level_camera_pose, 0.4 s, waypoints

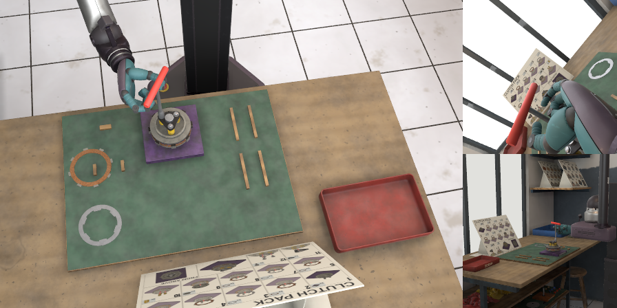R -120 928 576, 93 -2 -38, -38 4 -93, 18, tips 17 24 107, 17 70 108, 7 43 73, -10 41 63, -22 39 56. Base. Camera 1949, 4 90 42, 100 -4 0
R470732394593498462462504407018t500500500i500500500m500500500r500500500l500500500 B500500500

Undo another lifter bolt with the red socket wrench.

R460729399594507466466503406033t498487507i498516511m500500502r500500503l500500503
